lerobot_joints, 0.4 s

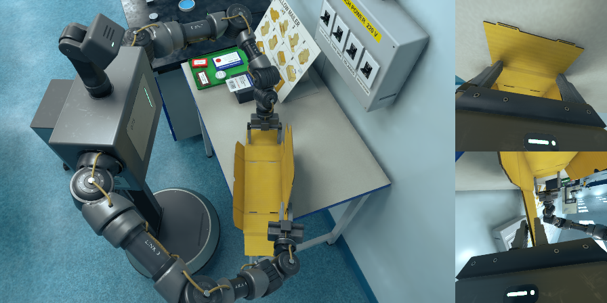R joints 72 42 -111 76 12 50 66, 584 -149 1027, 4 98 -18, -100 4 -4, 14. L joints 80 38 -112 97 -44 1 59, 503 195 897, 2 -38 -92, 100 6 0, 109. Torso joints 849. Base. Camera 484 -594 2121, -9 51 -86, 99 9 -5
{"right_j1.pos": 71.8, "right_j2.pos": 41.5, "right_j3.pos": -110.6, "right_j4.pos": 75.5, "right_j5.pos": 12.0, "right_j6.pos": 49.6, "right_j7.pos": 66.2, "right_grip.pos": 13, "left_j1.pos": 80.3, "left_j2.pos": 38.3, "left_j3.pos": -111.9, "left_j4.pos": 96.9, "left_j5.pos": -43.7, "left_j6.pos": 0.6, "left_j7.pos": 59.0, "left_grip.pos": 100, "t1.pos": 849.0, "forward.pos": 0.0, "left.pos": 0.0, "turn_left.pos": 0.0}

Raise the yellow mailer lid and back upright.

{"right_j1.pos": 79.0, "right_j2.pos": 47.7, "right_j3.pos": -125.9, "right_j4.pos": 95.0, "right_j5.pos": 16.3, "right_j6.pos": 30.8, "right_j7.pos": 34.6, "right_grip.pos": 13, "left_j1.pos": 79.3, "left_j2.pos": 37.7, "left_j3.pos": -112.2, "left_j4.pos": 95.8, "left_j5.pos": -43.0, "left_j6.pos": 0.1, "left_j7.pos": 58.5, "left_grip.pos": 100, "t1.pos": 847.3, "forward.pos": 0.0, "left.pos": 0.0, "turn_left.pos": 0.0}
